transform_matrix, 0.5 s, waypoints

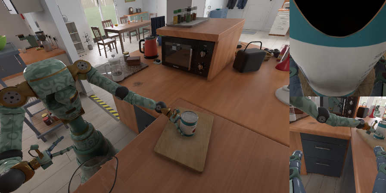R 371 -94 173, -10 99 -7, 98 11 18, 83, tips 0 -50 96, 0 49 97. L 645 361 54, 95 7 -30, 7 -100 0, 83, tips 0 51 96, 0 -51 97. Camera 832 -60 600, -60 52 -61, 71 70 -10
right matrix: -0.182 0.978 -0.101 0.371 0.051 0.112 0.992 -0.094 0.982 0.175 -0.070 0.173; gripper: 0.083; thumb: 0.000 -0.050 0.096; index: 0.000 0.049 0.097
left matrix: 0.299 0.068 0.952 0.645 0.018 -0.998 0.065 0.361 0.954 -0.003 -0.300 0.054; gripper: 0.083; thumb: 0.000 0.051 0.096; index: 0.000 -0.051 0.097

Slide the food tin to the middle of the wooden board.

right matrix: -0.183 0.978 -0.102 0.371 0.051 0.113 0.992 -0.094 0.982 0.176 -0.070 0.173
left matrix: 0.299 0.068 0.952 0.606 0.017 -0.998 0.066 0.358 0.954 -0.003 -0.299 0.059; thumb: 0.000 0.050 0.097; index: 0.000 -0.049 0.097
